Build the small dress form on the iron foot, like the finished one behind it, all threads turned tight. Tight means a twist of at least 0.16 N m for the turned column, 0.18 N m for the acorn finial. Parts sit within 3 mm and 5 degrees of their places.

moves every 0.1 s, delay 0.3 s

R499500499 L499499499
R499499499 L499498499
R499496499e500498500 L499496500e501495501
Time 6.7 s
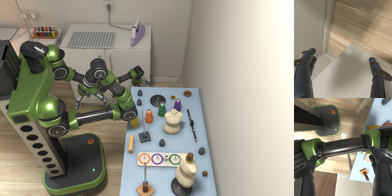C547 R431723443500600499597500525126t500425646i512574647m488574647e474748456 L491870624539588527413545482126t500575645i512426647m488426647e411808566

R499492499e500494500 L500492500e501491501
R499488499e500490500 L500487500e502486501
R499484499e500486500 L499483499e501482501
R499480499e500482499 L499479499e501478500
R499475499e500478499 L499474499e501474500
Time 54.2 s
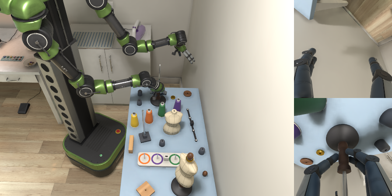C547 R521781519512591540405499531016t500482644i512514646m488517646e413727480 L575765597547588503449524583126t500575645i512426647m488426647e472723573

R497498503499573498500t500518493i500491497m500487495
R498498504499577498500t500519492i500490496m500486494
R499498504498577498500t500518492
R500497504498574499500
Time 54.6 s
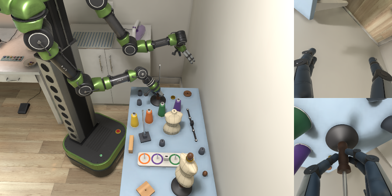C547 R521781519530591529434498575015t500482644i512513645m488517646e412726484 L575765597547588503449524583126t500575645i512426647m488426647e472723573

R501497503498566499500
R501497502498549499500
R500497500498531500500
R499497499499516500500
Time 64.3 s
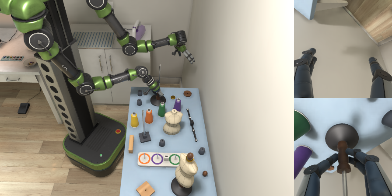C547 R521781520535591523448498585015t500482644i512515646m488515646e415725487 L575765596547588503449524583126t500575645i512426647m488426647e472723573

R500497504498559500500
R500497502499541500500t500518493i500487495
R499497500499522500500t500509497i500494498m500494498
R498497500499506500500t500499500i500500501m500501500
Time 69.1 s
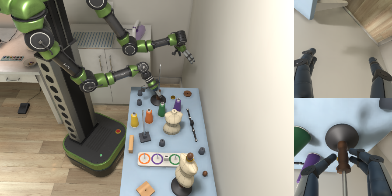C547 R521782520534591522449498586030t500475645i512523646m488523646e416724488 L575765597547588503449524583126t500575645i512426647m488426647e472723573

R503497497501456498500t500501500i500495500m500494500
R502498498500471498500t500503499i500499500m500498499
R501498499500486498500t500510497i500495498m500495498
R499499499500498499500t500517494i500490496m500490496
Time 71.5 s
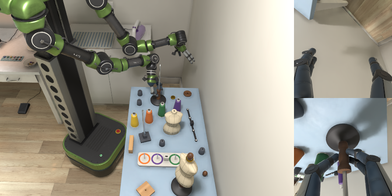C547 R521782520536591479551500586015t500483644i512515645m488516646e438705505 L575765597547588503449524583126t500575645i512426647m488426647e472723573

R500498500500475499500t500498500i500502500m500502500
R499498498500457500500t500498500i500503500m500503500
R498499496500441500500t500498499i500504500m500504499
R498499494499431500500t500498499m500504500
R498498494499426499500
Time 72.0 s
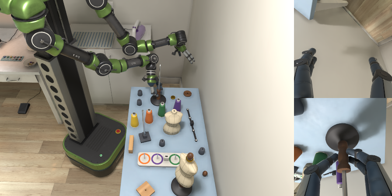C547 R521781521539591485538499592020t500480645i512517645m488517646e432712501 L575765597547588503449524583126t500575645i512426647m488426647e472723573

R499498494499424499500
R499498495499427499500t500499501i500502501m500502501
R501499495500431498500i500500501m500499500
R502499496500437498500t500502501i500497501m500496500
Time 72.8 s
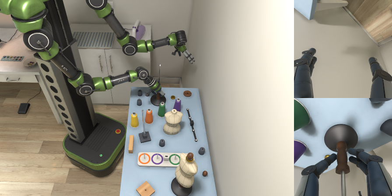C547 R521782520518591537412498548025t500477645i512520646m488520646e414726481 L575765597547588503449524583126t500575645i512426647m488426647e472723573

R499500499500496499500t500515494i500489496m500490496
R499502499500507499500t500524490i500482493m500483493
R498503500500516499500t500523489i500481492m500482492
R496503500500524500500t500522490m500482492
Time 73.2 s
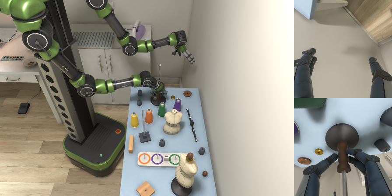C547 R522781520507591542402499519020t500479645i512517647m488516647e416725480 L575765597547588503449524583126t500575645i512426647m488426647e472723573

R496504500500529500500t500521490
R496504501500533500500
R496503501500536500500
R496503501499539499500
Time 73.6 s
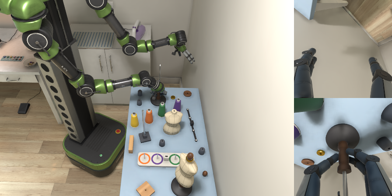C547 R522782520514591540406500534015t500483644i512515646m488515646e414726481 L575765597547588503449524583126t500575645i512426647m488426647e472723573

R496503501499541499500
R496503502499543499500
R497503502500543500500
R497502502500544500500
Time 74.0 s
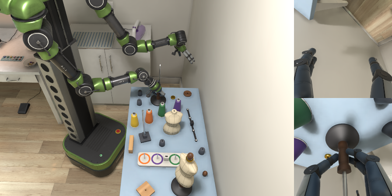C547 R522782520526591534421499562015t500483644i512515646m488515645e412726483 L575765597547588503449524583126t500575645i512426647m488426647e472723573

R497502502500544500500
R498502503499544500500
R498502503499543500500
R498502503499543500500t500523489i500482493m500482492
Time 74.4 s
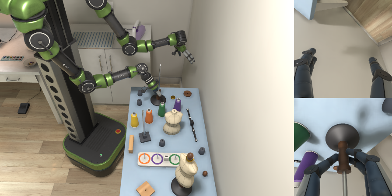C547 R521782520539591517462499592015t500483644i512515645m488515645e417724489 L575765597547588503449524583126t500575645i512426647m488426647e472723573

R499502503499543499500
R500502503500542499500
R500501502500540500500t500525488m500481492
R499501502500532500500
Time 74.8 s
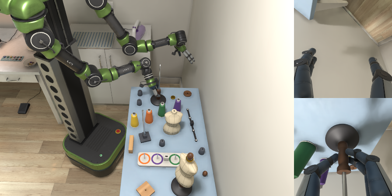C547 R521782520542591500500499600014t500482644i512514645m488514645e423719495 L575765597547588503449524583126t500575645i512426647m488426647e472723573

R498500501499522500500m500483493
R498500500499513500500
hold
R498500499
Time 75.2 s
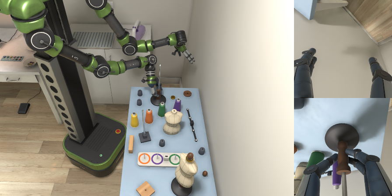C547 R521782521538591482543499590014t500482644i512514644m488513645e437706504 L575765597547588503449524583126t500575645i512426647m488426647e472723573

Rt500524488i500484494
hold
hold
Rt500515494i500490497m500489496
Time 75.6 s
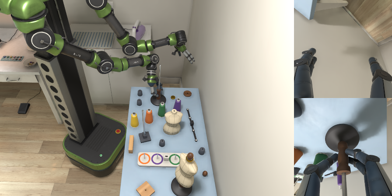C547 R521782521537591479550500587014t500482644i512514645m488514645e439704506 L575765597547588503449524583126t500575645i512426647m488426647e472723573

Rt500503499i500498499m500498499
Rt500499500i500501500m500501500
Rt500498500i500503500m500502500
Rt500497500i500504501m500503500
Rt500497500i500504501
Ri500503500m500502500
Rt500500499
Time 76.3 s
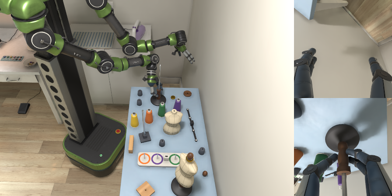C547 R521783521536591479550500586020t500479644i512516645m488517646e439704506 L575765597547588503449524583126t500575645i512426647m488426647e472723573

Rt500499500i500502500m500504500
Rt500499501i500503501m500504500
Rt500498501i500503501
Ri500503501m500502501
Rm500502501
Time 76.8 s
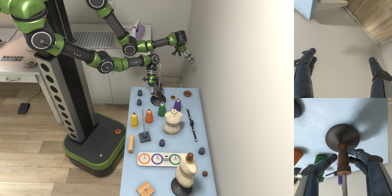C547 R521783521536591478551500586025t500478644i512520645m488520646e439704506 L575765597547588503449524583126t500575645i512426647m488426647e472723573

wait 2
R495493502t500498501i500502501m500502500
R491488504
R485485507501495501500t500498500i500502500
R481485508502488502500
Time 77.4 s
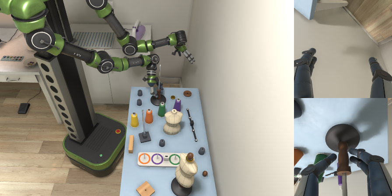C547 R521783521536591478551500586030t500476645i512523646m488524647e439704506 L575765597547588503449524583126t500575645i512426647m488426647e472723573

R479484505503481503500
R479482501503476503500 L498499498t500496500i500504500m500504500
R479477495502473503500 L499501490501503499500t500488500i500512500m500512500
R479471488501472503500 L499505478502507499500t500488500i500512500m500512500
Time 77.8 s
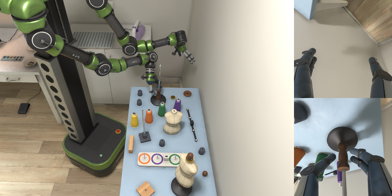C547 R517779523537591482545500589034t500474645i512525646m488525647e431712503 L575765597547588503449524583126t500575645i512426647m488426647e472723573

R480463480500472504500 L500509463503513498500t500489500i500511500m500511500
R483456471499473504500 L500512451503518498500t500489500i500511500m500511500
R490450461498475504500 L501514441504522497500t500489500i500511500m500511500
R497448453497478504500 L500516435504524496500t500489500i500511500m500511500
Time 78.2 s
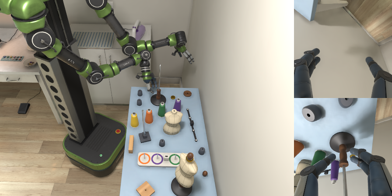C547 R511772522536593495518498598035t500473645i512525646m488526647e419721495 L575766593547588502453524585108t500563646i512438647m488438647e471724572

R506449446496482505500 L500518431505525495500t500500499i500500499m500500499
R514454442496487506500 L499518430505526495500t500492500i500506500m500506500
R523460440496490507500 L499519430505527494500t500497500i500503500m500503500
R530468439497493508500 L499519431504527494500t500495500i500505500m500505500
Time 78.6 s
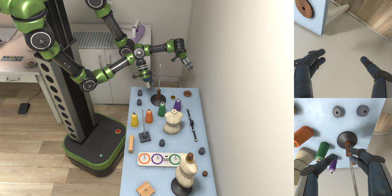C547 R509757511533594503491500600035t500473645i512525646m488526647e414725488 L576771575550587495474521594082t500550646i512451647m488451647e466726567

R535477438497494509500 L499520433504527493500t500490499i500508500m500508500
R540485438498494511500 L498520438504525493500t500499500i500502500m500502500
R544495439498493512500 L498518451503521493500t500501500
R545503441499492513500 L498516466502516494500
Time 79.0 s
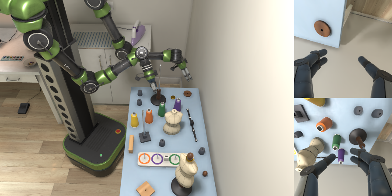C547 R516745492525597503480502598035t500473645i512525646m488526647e423722483 L576777553552584485503516599075t500546646i512454647m488454647e462727563

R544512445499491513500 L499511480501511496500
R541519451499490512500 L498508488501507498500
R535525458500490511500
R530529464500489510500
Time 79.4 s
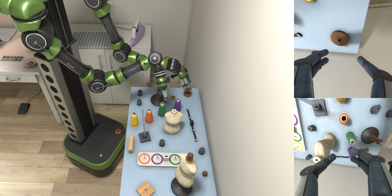C547 R530743474511599502472501596035t500473645i512525646m488526647e439713478 L576783538553581476525512596072t500545645i512456647m488456647e460727561

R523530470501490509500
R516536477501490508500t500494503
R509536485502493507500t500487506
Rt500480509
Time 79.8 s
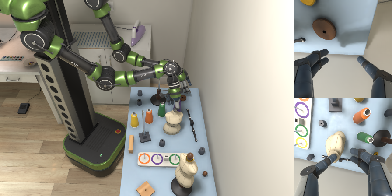C547 R542748460499600502462498592027t500481642i512525646m488526647e451701472 L576784536553581474530511595072t500545645i512456647m488456647e460727560

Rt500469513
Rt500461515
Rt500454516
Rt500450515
